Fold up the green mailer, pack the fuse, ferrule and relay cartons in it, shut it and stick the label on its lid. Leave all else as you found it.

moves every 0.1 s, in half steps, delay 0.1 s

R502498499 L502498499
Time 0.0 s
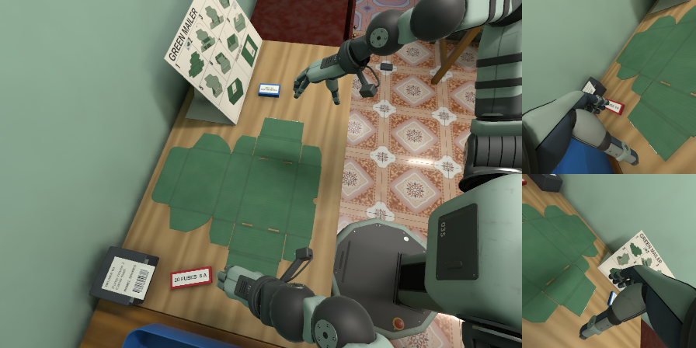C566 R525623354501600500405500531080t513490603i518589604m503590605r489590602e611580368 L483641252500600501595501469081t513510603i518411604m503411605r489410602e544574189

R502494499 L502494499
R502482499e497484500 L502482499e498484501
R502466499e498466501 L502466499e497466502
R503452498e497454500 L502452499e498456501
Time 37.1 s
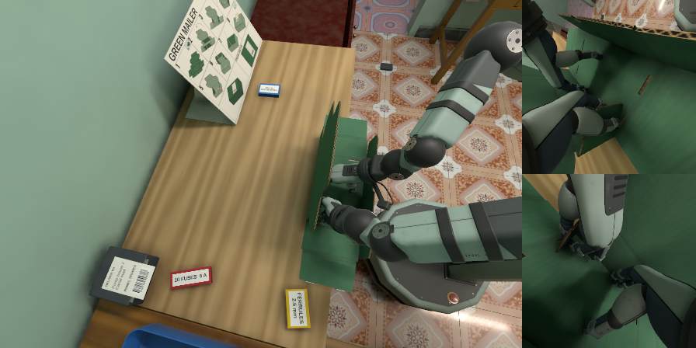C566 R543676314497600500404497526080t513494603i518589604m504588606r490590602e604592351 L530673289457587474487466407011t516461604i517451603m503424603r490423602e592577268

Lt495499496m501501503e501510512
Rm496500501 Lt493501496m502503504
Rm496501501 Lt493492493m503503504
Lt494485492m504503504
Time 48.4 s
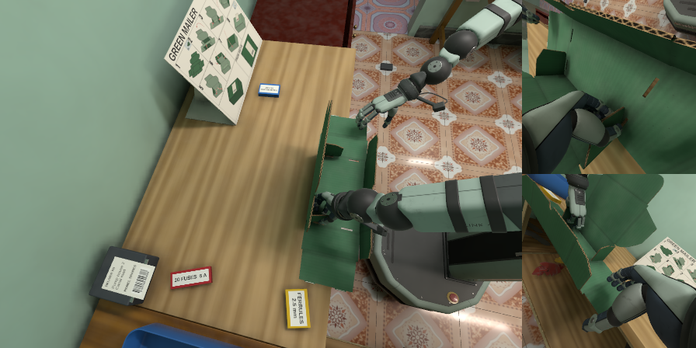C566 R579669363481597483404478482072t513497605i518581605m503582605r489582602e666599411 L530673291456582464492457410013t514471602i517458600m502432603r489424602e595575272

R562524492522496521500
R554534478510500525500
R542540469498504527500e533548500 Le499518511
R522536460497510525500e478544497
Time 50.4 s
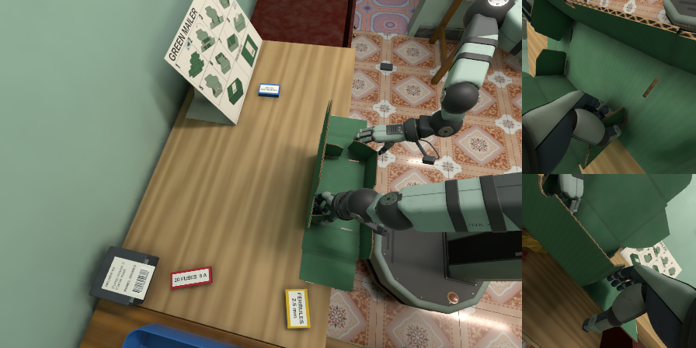C566 R570673343477597503406477524073t513497605i518583605m503582605r489582602e623604391 L530673291456582464492456410013t514471602i517458600m502432603r489424602e595575272

R489470473497530474500e438418412
R490470472495528474500e462424426
R492470471492528473500i500499500e477436439
R493474472493522478500e486454457
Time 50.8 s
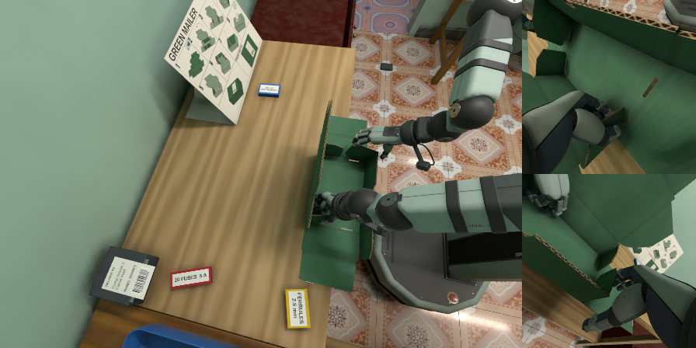C566 R569666337495600502411495544073t513497605i518583605m503582605r489582602e613588375 L530673291456582464492457410013t514471602i517458600m502432603r489424602e595575272

R496486482e493478475
Ri500499500
hold
hold
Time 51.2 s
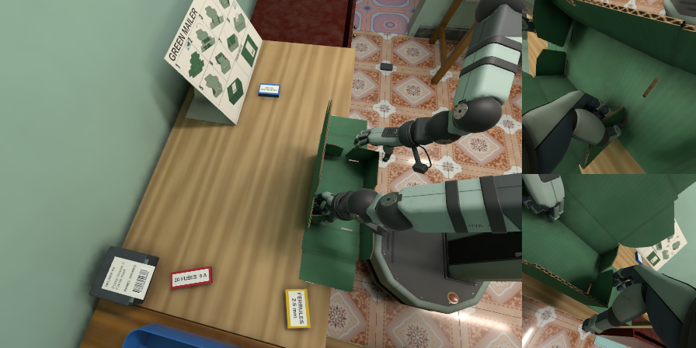C566 R568664335500600500412500548072t513497605i517581605m503582605r489582602e612586371 L530673291456582464492457410013t514471602i517458600m502432603r489424602e595575272

hold
R491502502t500503500i500497500m500497500r501497500
R484500502t500504500i500495500m500495500r501495500e502492499
R484500500t500504500i500495500m500495500r500495500e501486492
R487500493t500504500i501495500m500495500r500495500e499486488
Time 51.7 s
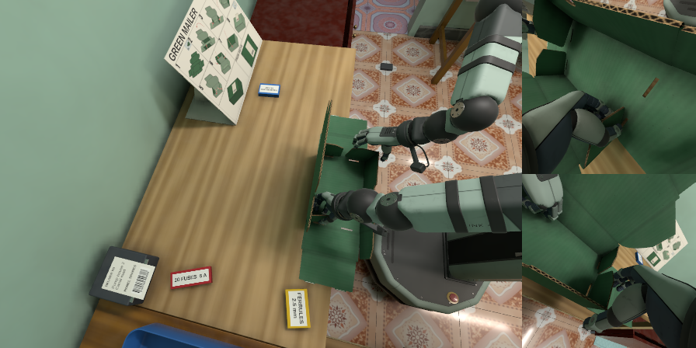C566 R566664335500600500412500548064t513500605i517577605m503577605r490578602e613584371 L530673291456582464492457410013t514471602i517458600m502432603r489424602e595575272

R488502492t500504500i501495500m500495500r500495500e497490487
R488500492t500504500i501495500m500495500r500495500e497488487
R493500491500496500500t500504500i500495500m500495500r500495500e500488490
R494500489500492500500t500499500i500495500m500495500r500495500e502486493
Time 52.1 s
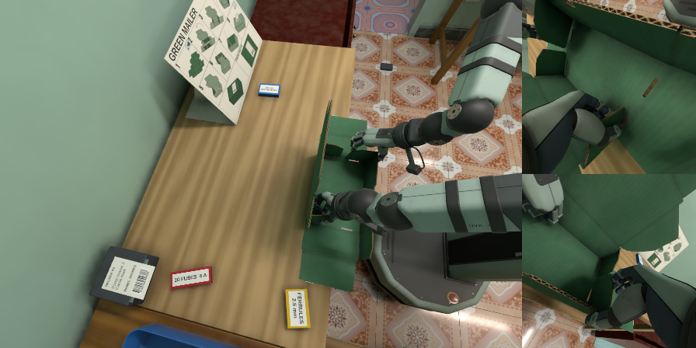C566 R564665334500600500412499547054t512504605i518571605m503571605r490572602e612582368 L530673291456582464492457410013t514471602i517458600m502432603r489424602e595575272

R499500488500490500500i500495500m500495500r500495500e503488498
R499500488500490500500i500495500m500495500r500495500e504488499
R500502490499490498500i500495500m500495500r500495500e504488499
R500502490499488498500i500501500m500495500r500495500e504490499
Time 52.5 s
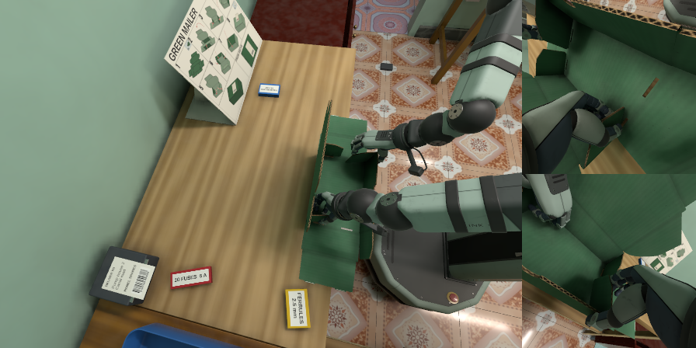C566 R564664332499600500409499541051t512502605i517567605m504566605r490566602e613579367 L530673291456582464492457410013t514471602i517458600m502432603r489424602e595575272

R498500491500488500500m500495500r500495500
R498500491500490500500m500495500r500495500
R499500493500492500500m500495500r500495500
R502502493500494500500m500495500r500495500
